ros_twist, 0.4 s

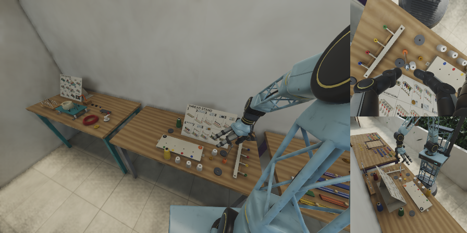R 512 -154 223, -1 8 -100, -15 98 8, 26, tips 0 -27 175, 30 124 157, 0 22 177, -30 124 157. Base. Camera 25 207 827, 77 3 -64, 3 -100 0

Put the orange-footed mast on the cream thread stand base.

twist: {linear: {x: 0.001, y: -0.001, z: -0.201}, angular: {x: 0.00, y: 0.00, z: 0.00}}
gripper: {position: 0.022}
thumb: {thumb_x: 0.000, thumb_y: 0.008, thumb_z: 0.003}
index: {index_x: 0.000, index_y: 0.000, index_z: 0.000}
middle: {middle_x: 0.000, middle_y: -0.003, middle_z: 0.000}
ring: {ring_x: 0.000, ring_y: 0.000, ring_z: 0.000}
cmd_vel: {linear: {x: 0.000, y: 0.000}, angular: {z: 0.000}}
